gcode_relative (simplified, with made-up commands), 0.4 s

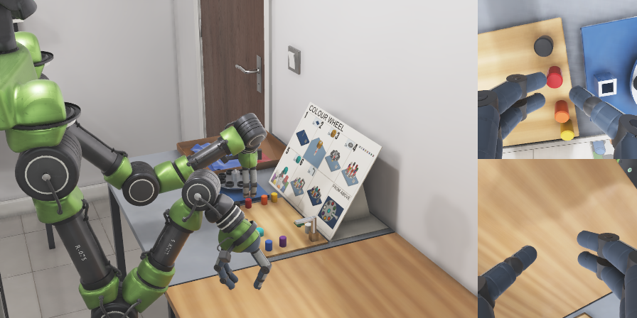R 446 -324 142, 9 1 -100, -77 64 -7, 40, tips 0 -29 145, 12 27 146, -12 28 147. L 674 231 66, 0 0 -100, 26 97 0, 22, tips 0 20 146, 12 -19 147, -12 -19 147. Base. Camera 15 -1468 972, 32 86 -40, 93 -36 -2

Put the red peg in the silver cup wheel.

T2 G91 G1 X0.2 Y0.2 Z-2.9 A0.0 B0.0 C0.0 S22.0
